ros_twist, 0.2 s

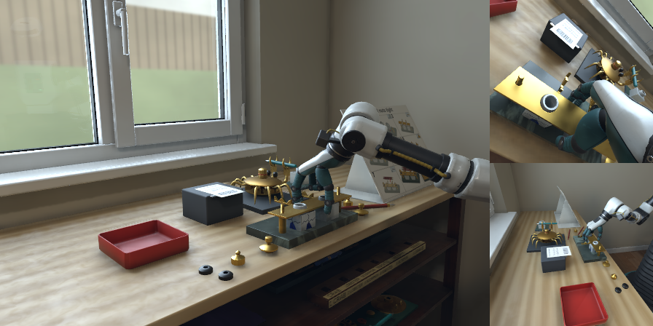R 514 -377 60, 0 0 -100, 88 -48 0, 62, tips 15 8 125, 24 85 125, 6 86 125, -10 40 66, -21 39 60. Base. Camera 384 495 317, 32 -93 -18, -95 -32 -2

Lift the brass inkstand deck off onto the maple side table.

twist: {linear: {x: 0.000, y: 0.000, z: 0.000}, angular: {x: 0.00, y: 0.00, z: 0.00}}
gripper: {position: 0.048}
thumb: {thumb_x: -0.001, thumb_y: 0.045, thumb_z: 0.000}
index: {index_x: 0.000, index_y: -0.048, index_z: 0.000}
middle: {middle_x: 0.000, middle_y: -0.045, middle_z: 0.000}
ring: {ring_x: 0.000, ring_y: 0.000, ring_z: 0.000}
little: {little_x: 0.000, little_y: 0.000, little_z: 0.000}
cmd_vel: {linear: {x: 0.000, y: 0.000}, angular: {z: 0.00}}
